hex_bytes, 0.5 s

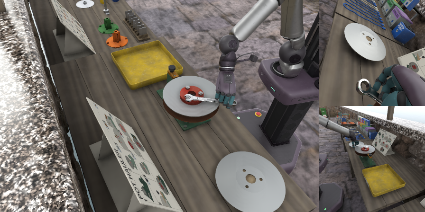R 282 773 737, -1 100 -4, -6 -4 -100, 15, tips 17 26 106, 17 68 108, 7 44 74, -10 40 66, -21 40 60. Base. Camera 1674, 1 73 68, 100 -1 0

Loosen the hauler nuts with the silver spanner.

6D78627877A5813895D768008008008008047FF800800800800800800800800800800800800
